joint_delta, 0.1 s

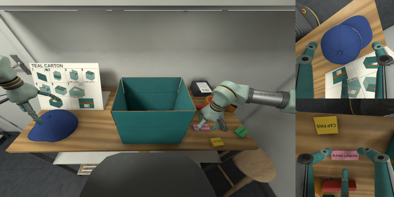R joints 95 60 -109 117 -121 90 147, 420 -311 850, -1 0 -100, 45 89 0, 73, tips 0 -45 147, 38 22 147, -38 23 147. L joints 120 73 -123 88 -115 105 70, 442 528 956, 0 0 -100, 0 100 0, 142, tips 0 82 147, 71 -41 147, -71 -41 147. Torso joints 330. Base. Head 0 45. Camera 107 1 1367, 71 0 -71, 0 -100 0

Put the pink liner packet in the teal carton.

R454491501485479464532501t500500500i500500500m501500500 L500501500501500500500500t500500500i500500500m500500500 B500500500 E499500
